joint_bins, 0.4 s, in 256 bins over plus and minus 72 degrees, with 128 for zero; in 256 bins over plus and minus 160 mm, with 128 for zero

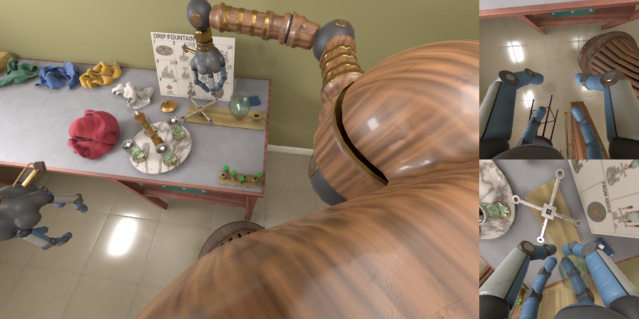R joints 52 83 -87 97 -96 93 -24, 711 -298 1043, 0 0 -100, -35 -93 0, 21, tips 0 -20 179, 20 0 179, 0 20 179, -20 0 179. L joints 81 92 -95 137 -92 84 -34, 459 360 1049, 0 0 -100, 0 -100 0, 90, tips 0 55 179, 55 0 179, 0 -55 179, -55 0 179. Torso joints 383. Base. Camera 90 -35 1608, 39 -26 -89, -55 -83 0

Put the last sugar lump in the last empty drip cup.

139 128 126 120 127 124 94 28 128 128 128 128 128 128 128 128 128 128 128 128 128 128 128 128 128 128 128 117 128 128 128 128 128 128 128 128 128 128 128 128 128 128 128 128
